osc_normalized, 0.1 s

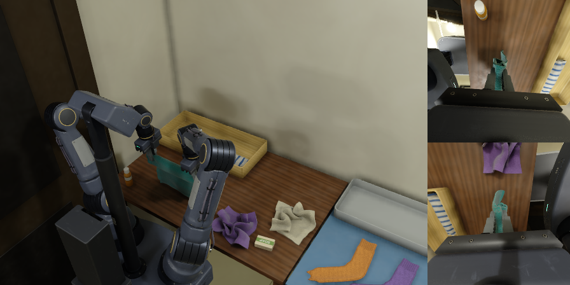R 366 -1 190, 10 0 -99, -99 0 -10, 13. L 367 231 189, 10 0 -99, 99 0 10, 13. Base. Camera -607 -828 1376, 62 47 -63, 57 -82 -5

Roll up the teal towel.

[0.054, 0.000, -0.056, -0.001, -0.046, 0.001, 0.87, 0.059, 0.001, -0.055, 0.001, -0.045, -0.001, 0.88, 0.000, 0.000, 0.000]
